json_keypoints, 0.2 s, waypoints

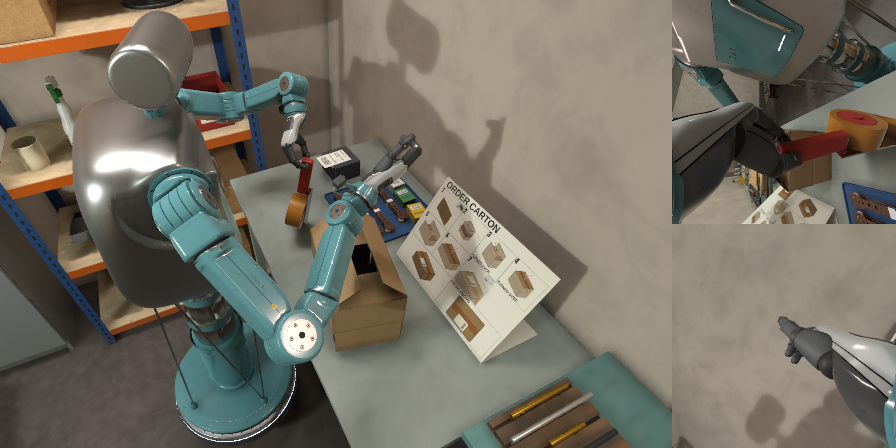R 513 -168 1273, 38 82 43, 88 -46 10, 0, tips 65 96 79, 23 80 105, 5 84 111. L 393 82 1073, 32 -39 -86, 78 63 0, 15, tips 20 -31 124, 19 -62 125, 5 -60 124. Base. Camera 70 -875 1795, 29 66 -70, 91 -41 -2
{"right": {"points": [467.6, -266.1, 1221.5, 504.7, -163.3, 1272.1, 522.2, -172.5, 1274.1], "thumb": [64.7, 96.0, 79.4], "index": [23.3, 80.4, 104.5], "middle": [4.7, 84.1, 111.0]}, "left": {"points": [354.7, 129.4, 1176.5, 406.7, 93.1, 1073.2, 379.7, 71.2, 1073.1], "thumb": [20.0, -31.1, 124.1], "index": [19.3, -62.0, 124.9], "middle": [5.1, -59.9, 123.9]}, "base": [0.0, 0.0, 0.000]}

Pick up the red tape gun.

{"right": {"points": [467.2, -266.0, 1221.6, 504.4, -163.2, 1272.2, 522.0, -172.5, 1274.2], "thumb": [64.3, 96.2, 78.6], "index": [23.3, 80.3, 104.5], "middle": [4.6, 84.5, 111.5]}, "left": {"points": [332.7, 152.8, 1182.3, 389.5, 103.1, 1088.4, 374.5, 89.9, 1088.5], "thumb": [21.8, -68.9, 105.2], "index": [19.5, -36.8, 114.0], "middle": [4.8, -49.9, 119.9]}}
